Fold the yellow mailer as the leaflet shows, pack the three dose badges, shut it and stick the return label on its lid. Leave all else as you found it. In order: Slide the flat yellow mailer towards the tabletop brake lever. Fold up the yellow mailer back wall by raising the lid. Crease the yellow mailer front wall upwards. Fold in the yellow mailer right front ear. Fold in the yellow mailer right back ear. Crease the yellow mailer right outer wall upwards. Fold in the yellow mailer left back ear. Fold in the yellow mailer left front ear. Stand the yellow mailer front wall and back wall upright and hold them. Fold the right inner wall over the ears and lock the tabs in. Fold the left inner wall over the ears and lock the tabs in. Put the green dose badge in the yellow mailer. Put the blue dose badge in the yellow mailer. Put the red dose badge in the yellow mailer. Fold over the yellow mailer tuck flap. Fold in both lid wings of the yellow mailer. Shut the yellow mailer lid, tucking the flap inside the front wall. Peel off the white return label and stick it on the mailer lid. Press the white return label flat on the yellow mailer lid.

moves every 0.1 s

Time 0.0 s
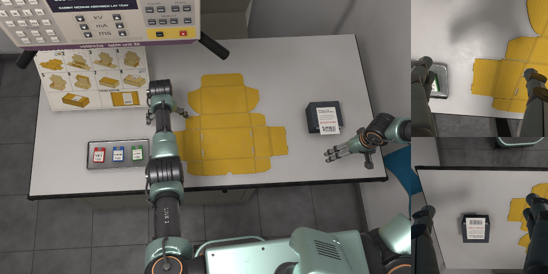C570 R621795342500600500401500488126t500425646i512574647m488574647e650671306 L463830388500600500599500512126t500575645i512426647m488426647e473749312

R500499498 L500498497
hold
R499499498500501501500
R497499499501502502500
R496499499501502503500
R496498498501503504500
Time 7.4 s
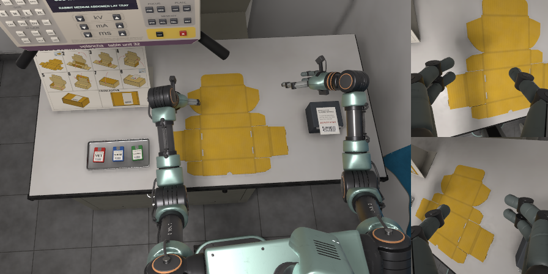C570 R581792409447575541582532548076t500449646i512542647m488542647e614769308 L481806394525590536597477490076t500551646i512458647m488458647e476769296

R499499499t500509500i500489500m500489500 L520471506514506492500t500491500i500511500m500511500
Rt500509500i500495500m500495500 L520472506514506492500t500491500i500505500m500505500
Rt500509500i500496500m500496500 L521472506514507492500t500491500i500505500m500505500
Rt500509500 L518476505512506493500t500491500
Rt500502499i500496499m500496499 L510486502507503496500t500498499i500504499m500504499
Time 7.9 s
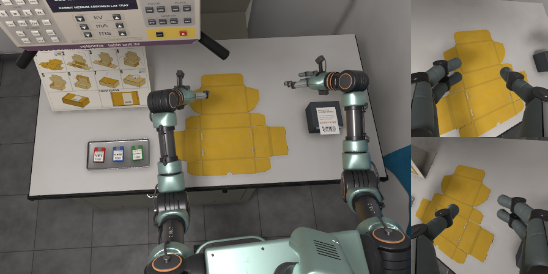C570 R581792409447575541582532548054t500462646i512533647m488533647e614769308 L492792398541575552591469473054t500538646i512467647m488467647e477773292

Rt500501500i500499500m500499500 Lt500499500i500501500m500501500
Rt500504500i500498500m500498500 Lt500496499i500502499m500502499
Rt500512498i500493499m500493499 Lt500488498i500507499m500507499
Rt500503500i500501500m500501500 Lt500496500i500499500m500499500
hold
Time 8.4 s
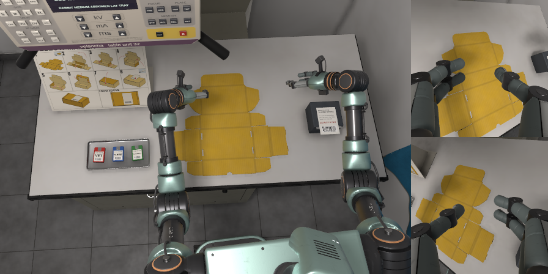C570 R581792409448575541582532548044t500469645i512530646m488530646e614769308 L492792398541574553591469473044t500531645i512470646m488470646e477773292

L499498498
hold
Lt500501500
L500499498
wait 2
R500501499 L500501499
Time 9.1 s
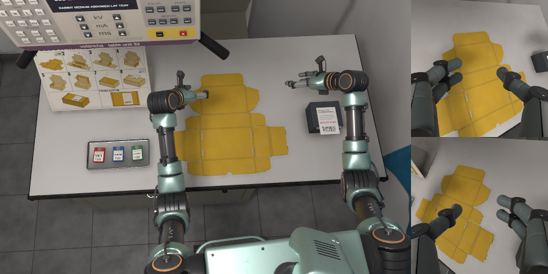C570 R581792409448575541582531548050t500466646i512533647m488533647e614769308 L492792398541574553591469473049t500534646i512467646m488467646e477773291

R500507499e499507502 L500508499e499507502
R499515498e499516502 L500516499e499516502
R499522499e499521502 L500522499e499521501
R499526499e499521501 L500525499e499521500
R500522499e499519501 L500522499e499519501
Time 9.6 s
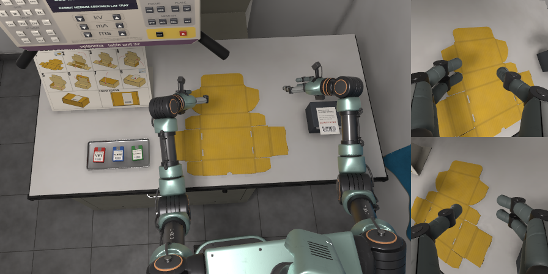C570 R581804409447575541582532548050t500466646i512533647m488533647e614778308 L492803398541575552591469473049t500534646i512467646m488467646e477782291

R500519498e500519502 L499519498e499519501
R500516498e500518502 L499516498e499518502
R500517498e499518502 L500518499e499518502
R500518499e499518502 L500519499e500518502
R500518499e499518503 L500518499e499518502
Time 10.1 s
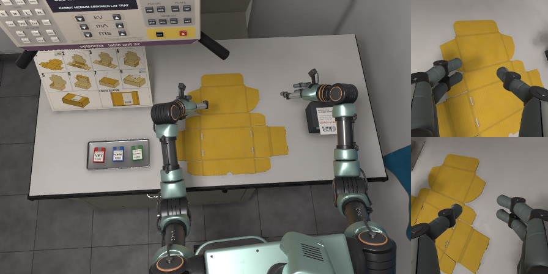C570 R581814409448575541582532548050t500466646i512533647m488533647e614789308 L492814398541574553591469473049t500534646i512467646m488467646e477793291

R500516499e499518503 L500515499e499518502
R499510499e500516504 L500510499e499516504
R499503499
R500499499
hold
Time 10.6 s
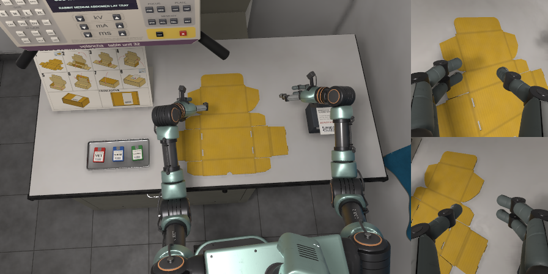C570 R581818409448574541582531548050t500466646i512533647m488533647e614796308 L492818398541574553591469473049t500534646i512467646m488467646e477799292

hold
hold
B499501499
B496510496
L499499498 B492525491
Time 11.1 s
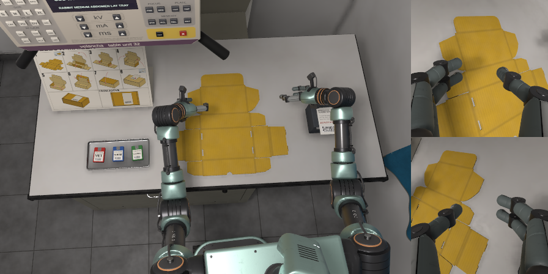C570 R581819408447574541582532547050t500466646i512533647m488533647e613796307 L492818397541575552591469472049t500534646i512467646m488467646e476799291

B487538486
B484547483
B484546483
B486540485
B491527490
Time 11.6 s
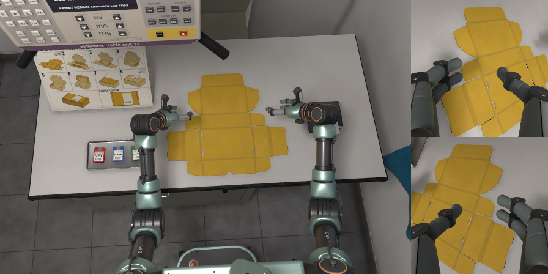C570 R566818394451575545585531542050t500466646i512533647m488533647e595796292 L477818388545574550589468467049t500534646i512467646m488467646e457799284

B497510496
L506500502
hold
L502498498500500500500
L497498496
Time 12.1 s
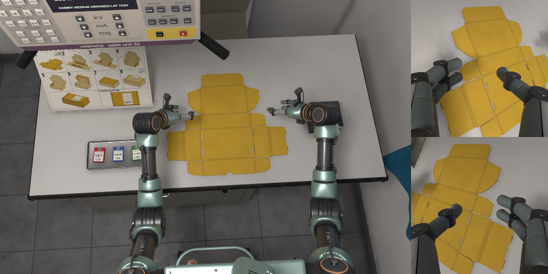C570 R568819395450574545585532542050t500466646i512533647m488533647e594796291 L479818389545575549589469467049t500534646i512467646m488467646e456799284

hold
hold
hold
hold
hold
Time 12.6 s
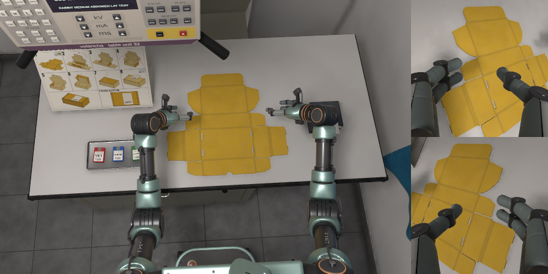C570 R568819394451575545585532542050t500466646i512533647m488533647e593796291 L478818389545574549589469467049t500534646i512467646m488467646e455799284

R499514498 L499515498
R499530497 L499531498
R499537498 L499537499
R499537498 L499537499
R499536498 L499537498
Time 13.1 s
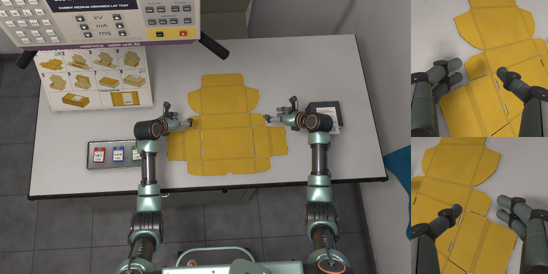C570 R567836394450575545585532542050t500466646i512533647m488533647e592798288 L478835389545574549589468467049t500534646i512467646m488467646e455801281

R499534498 L500535498
R499529497 L500530498
R499521497 L500522498
R500514498 L499514498
R500510498 L499509498
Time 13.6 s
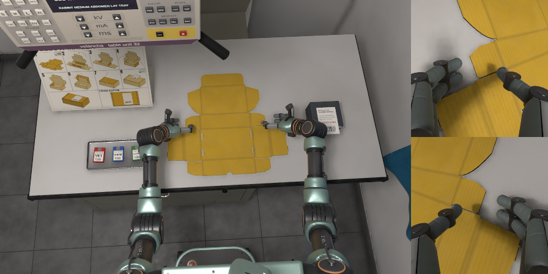C570 R567849393450574545585532542050t500466646i512533647m488533647e590799288 L478849388545574549589469467049t500534646i512467646m488467646e455802280

R499504498501499500500 L500505498
hold
L500500498
hold
R500500498 L500500498
R500499493 L500499493
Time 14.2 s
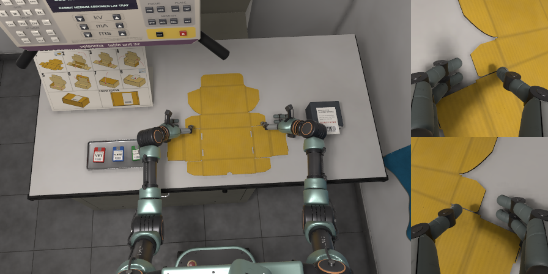C570 R567849393450574545585531543049t500466646i512533647m488532646e590799287 L478849388545574550589469467049t500534646i512467646m488468646e455803279

R501498486 L501498486
R501497480 L501498480m500499501
R501498475m500501501 L501498475
R502498470m500501500 L502498470
R502499467 L502499468
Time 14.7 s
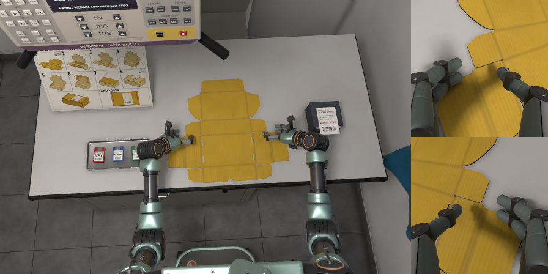C570 R568849380450574545585531543050t500466646i512533647m488533647e594806276 L479849375545574550589469467050t500534646i512467646m488467647e456809268

R501499467 L502499467
R501499466 L502500466
R501499466 L502500466m500500499
R502499466m500499500 L502500465
R502499467 L502500466
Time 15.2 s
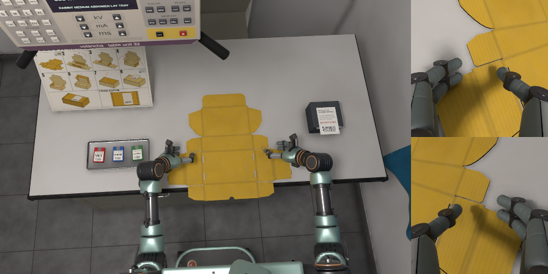C570 R569849362450574545585531543050t500466646i512533647m488533647e600810258 L480849357545574550589469467049t500534646i512467646m488467646e457814250

R502500467 L502499467
R501500473 L501499474
R500499481 L500500482
R500499491 L500500491
hold
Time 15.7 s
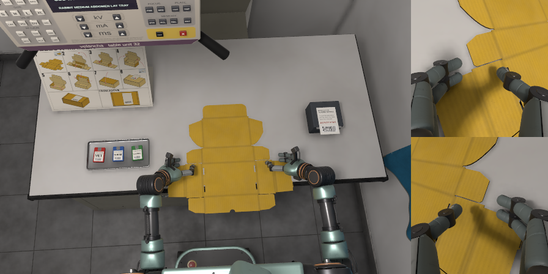C570 R569849351450574545585531543050t500466646i512533647m488533647e606809246 L480849346545574550589469467050t500534646i512467646m488467646e458816239

hold
L500499499500499500500
Lm500500501
R499496501 L499496502
R498490506 L499491510
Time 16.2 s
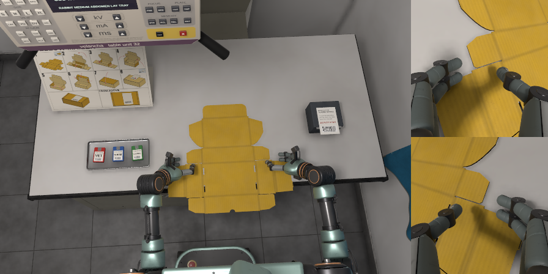C570 R569848352450574545585531543050t500466646i512533647m488533647e606809247 L480848347544574550589469468050t500534646i512467646m488467647e459816239

R493480505 L498481516500501499500
R488468496 L498469520
R482468482502498500500 L497467521497500495500
R478478468506495501500 L495476521494499489500
R475491461508493502500 L493488520492498486500
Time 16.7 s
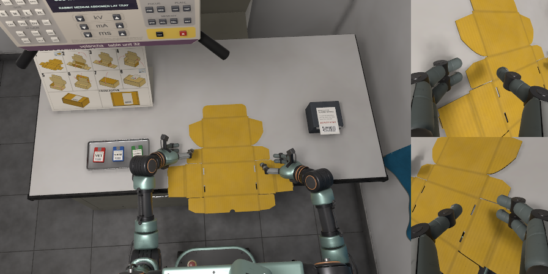C570 R561836344447571546582529548050t500466646i512533647m488533647e606810242 L479835359552572545585457470050t500534646i512467646m488467647e453814254

R474499459510491502500 L493496518491498485500
R475504459511490503500 L494500516491498485500
R475505459510490503500 L494501516491498484500
R475504460510490502500 L494502516491498485500
R475505459511490502500 L494502516491499485500
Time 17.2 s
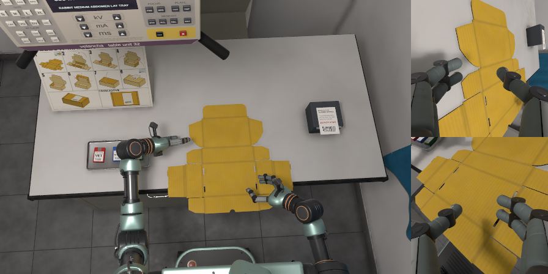C570 R546837322436560549571521567050t500466646i512533647m488533647e600808218 L476836368571561535569430483050t500534646i512467646m488467647e442808267

R475505459510490503500 L494502515491499485500
R474504458510490503500 L494502516491498484500
R477507462510491502500 L495503516491498485500
R480512467509492502500 L496506515491498486500
R486518476506494502500 L499512513493498488500
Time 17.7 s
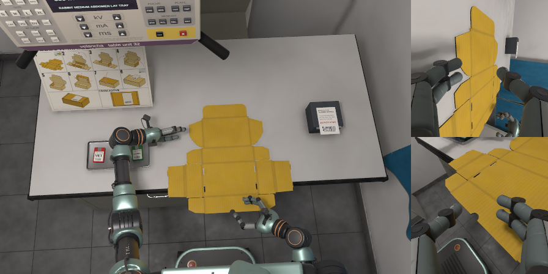C570 R533842302426548548558510580050t500466646i512533647m488533647e586802197 L474838377585544528546411499050t500534646i512467646m488467647e438798282

R494524488503497501500 L504521508495499492500
R499524497 L506520503
R500518499500499500500 L504510500
R500511499
R500510499 L500500498500499500500
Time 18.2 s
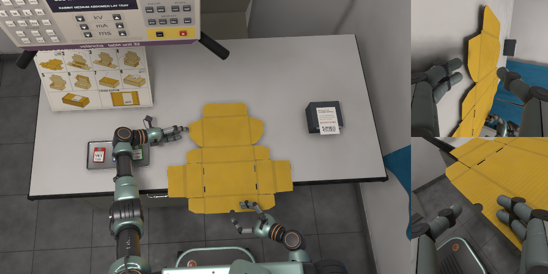C570 R533852300425547547557509582050t500466646i512533647m488533647e582802197 L475844379587540528542409502050t500534646i512467646m488467647e440792290

R500508500
L500499499
hold
Rm500501500
hold
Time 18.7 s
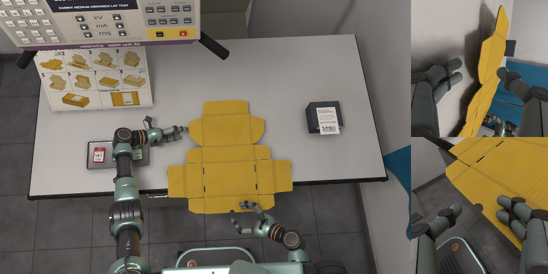C570 R533854301425547547557509582049t500466646i512533647m488532646e582803197 L475844379587540528541409502050t500534646i512467646m488467647e440792290

L507499499
L518499500
L527499500
L529499500
Rm500502501 L529499500
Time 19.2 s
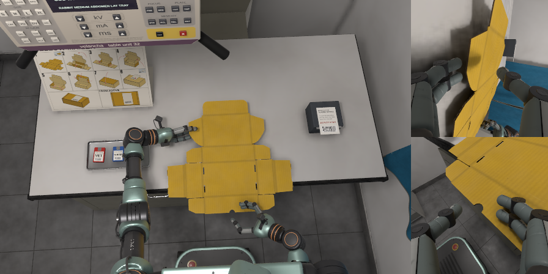C570 R533854301425547547557509582049t500466646i512533647m488532646e582803197 L487844379587540528541409502050t500534646i512467646m488467647e445795288

L528498501
R500492499 L522499500
R501479499m500501500 L510499500
R502474510503503499500
R505481529506507497500m500499500
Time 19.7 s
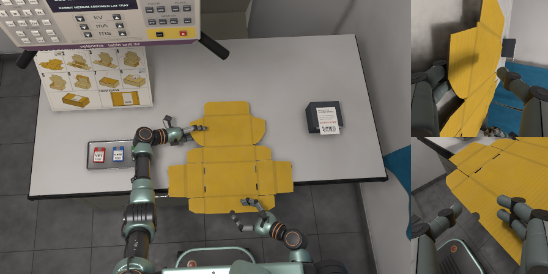C570 R533846304427547550559506580050t500466646i512533647m488534647e583802196 L494844380587540528541409502050t500534646i512467646m488467647e450795288

R507490544509510496500m500499500
R508496550510511496500
R509499550510511496500 L500499499
R509500549510511496500
R507505539508509496500
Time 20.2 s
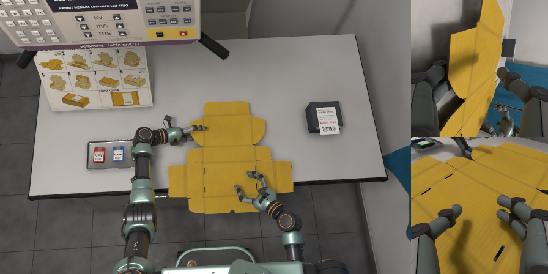C570 R538845332442541571574488567050t500466646i512533647m488533647e576810210 L494844380587540528541409502050t500534646i512467646m488467647e450796288

R504515523505506498500
R502520510502503499500 L501496495502503497500
R501518503 L504491488506507493500
R500512500 L506487485509510491500
L506487485511511492500
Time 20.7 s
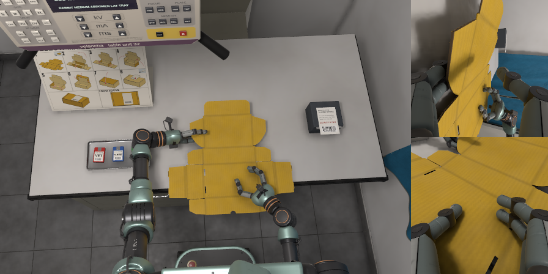C570 R539852336446539575576485563050t500466646i512533647m488533647e574812215 L496841375593529522532406489052t500534646i512467647m488463647e449795288

L506487488513512495500m500504499
R500505499 L507488489513512498500i500501500m500505499
L507489491513511500500m500507499
L508489491514511500500
L507489490514511500500m500508499
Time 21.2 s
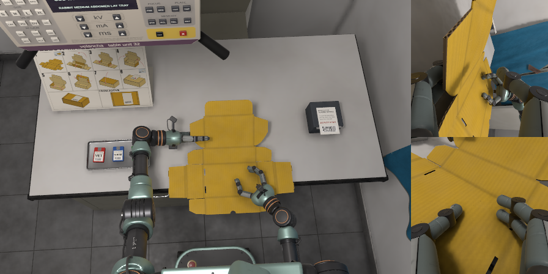C570 R539852337446538575576485563050t500466645i512533647m488533647e574812215 L498835370597523508524412459052t500534646i512467647m488463647e449792291

L507490489514511500500m500509499
L506490488515511500500
L506490488515510500500m500509499
L505491487515510500500m500509499
L505492486515510500500
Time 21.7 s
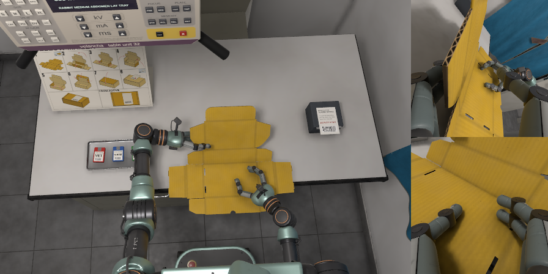C570 R539852337446538575576485563050t500466645i512533647m488533647e574812216 L500831363597523496514428432050t500534646i512467647m488467646e450793290

L504493485515509500500m500508499
L502493484515508500500
L502494484516508500500
L501495484517507500500
L501496483517506500500m500505500
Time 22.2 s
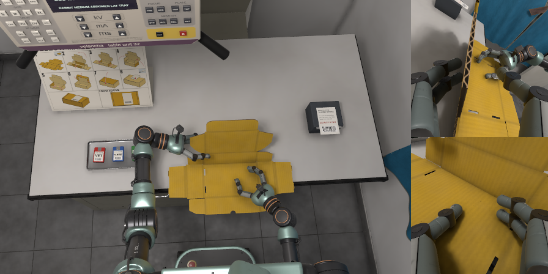C570 R539852337446538575576485563050t500466645i512533647m488533647e574812216 L501828355596526489503453412049t500534646i512467647m488469646e451799284

L501498483516506500500
L501499483517506500500m500504500
L501499483517505500500m500503500
L500500482517505501500
L500501482516506501500m500502500
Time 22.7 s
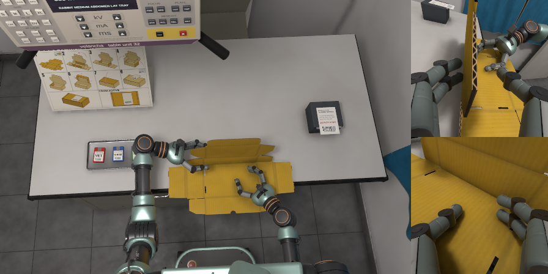C570 R539852337446539575576485563050t500466645i512533647m488533647e574812216 L501828346594531489494483402049t500534646i512467647m488469647e451805274

L500503482517506501500
Rm500500499 L500504483517506501500
L500505483516506501500m500502500
L500506483516507501500m500501500
L500507484516507502500
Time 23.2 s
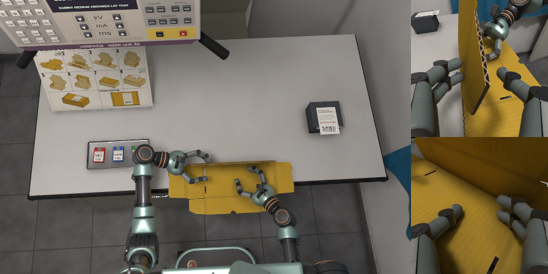C570 R539852337445539574576486563050t500466645i512533647m488533646e575812216 L500831337592536489482515403049t500534646i512467647m488468647e451810265

L500508484516507502500
Rm500499500 L500509485516507502500
Rm500499501 L500510485516507502500
L500511486516507503500m500501499
L500511486516507503500
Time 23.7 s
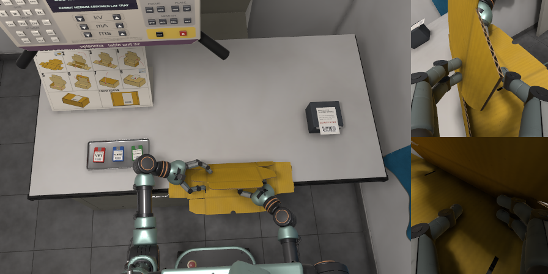C570 R539852337446538575576486563049t500466645i512532646m488533647e575812216 L500836329589544490469543415050t500534646i512467647m488466646e452813257

L500509489512506502500
L500504494505503501500
L500500502497499499500m500504500
L501497509490495497500m500505500
Ri500503501 L502494514486492496500i500502500
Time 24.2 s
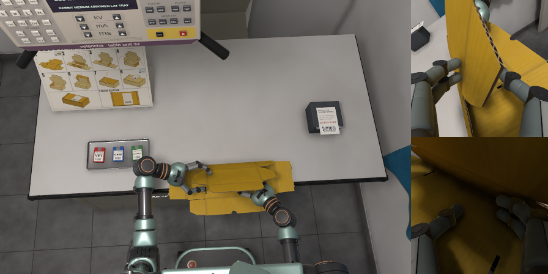C570 R539852337446538575576485563049t500467645i512532647m488533647e574812216 L500837329590542490471543414050t500534646i512467647m488467646e452813255

Rm500498500 L502493515485492495500m500504500
Ri500501500 L501493514485492495500
Ri500499500 L501494514484491495500
L501494515484491496500
Rt500499501 L501494514485492498500
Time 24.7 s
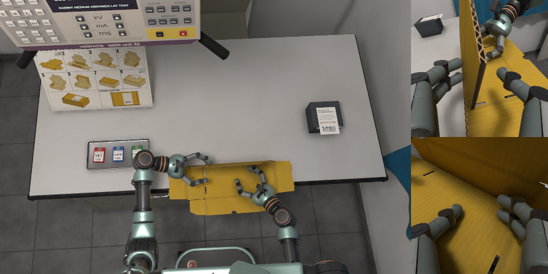C570 R539852337446539575576485563050t500466645i512533647m488533647e575812216 L501833338594532494488517402049t500534646i512468647m488469646e451811262

L501494515485493499500m500501501
L500495515484494500500i500499500
R500504498500500499500m500498499 L500496515483494500500
L500496514483494501500m500501500
Rt500499500 L497498517485495501500
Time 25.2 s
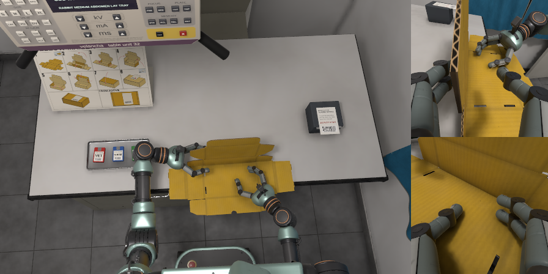C570 R539852336446538575576485563049t500466646i512533647m488532646e575812216 L501831346595531495500486401049t500534646i512467647m488468647e451808269

L492502522487496501500m500500499
L484506524491497500500
L476508522
Rt500499500m500501500 L470508516m500499500
L466505508
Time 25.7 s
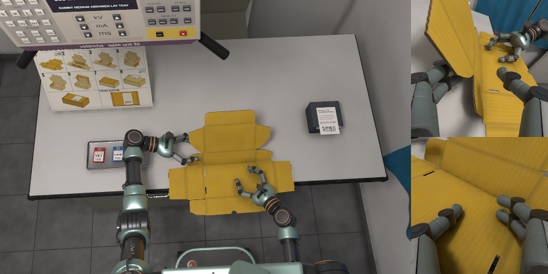C570 R539852337446538575576485563049t500466645i512533647m488532646e575812216 L489835357595530495503475403049t500534646i512467647m488468646e445799283

L462504503
Rm500501501 L461503501500500501500m500499500
L471501501
Rm500501501 L488500501
L498500500
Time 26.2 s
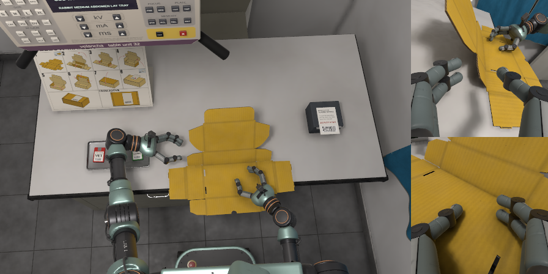C570 R539852337446538575576485563049t500467645i512533647m488532647e575812216 L474836358595531495503475403050t500534646i512467647m488467646e437793287

hold
Rt500498501
hold
Rm500502501
R500504499m500502500 L501500500
L502500500
hold
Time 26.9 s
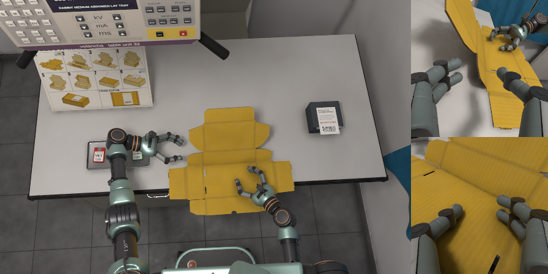C570 R539852337446538575576485563049t500467646i512533647m488533647e575812216 L475836358595531495503476403050t500534646i512467647m488467646e437793288

hold
hold
L501498496507503501500t500492500i500508500m500508500
Rt500497500 L503496492514506502500t500497500i500502500m500502500
L504495489516507503500t500490498i500508499m500508499
L504494490516507503500t500495500i500505500m500505500
